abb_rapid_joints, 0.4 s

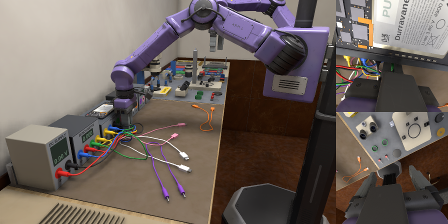R joints 139 39 61 106 94 104 -157, 447 -142 260, 0 0 -100, 0 -100 0, 94. L joints 122 11 -27 76 39 -58 -6, 542 477 23, 0 0 -100, 30 -95 0, 10. Torso joints 637. Base. Camera -35 1086 412, 50 -78 -37, -84 -54 0
T_ROB_R: MoveAbsJ [139.2,38.6,60.9,105.6,94.2,104.0,-156.7], vmax, fine, tool0;
T_ROB_R: g_MoveTo 93.6;
T_ROB_L: MoveAbsJ [122.1,10.8,-27.2,75.8,38.7,-58.1,-6.1], vmax, fine, tool0;
T_ROB_L: g_MoveTo 10.5;
Set_torso [636.8];
Set_base [0.0,0.0,0.0];

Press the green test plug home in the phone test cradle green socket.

T_ROB_L: MoveAbsJ [123.3,10.6,-27.5,76.1,38.7,-59.2,-5.6], vmax, fine, tool0;
T_ROB_L: g_MoveTo 0.0;
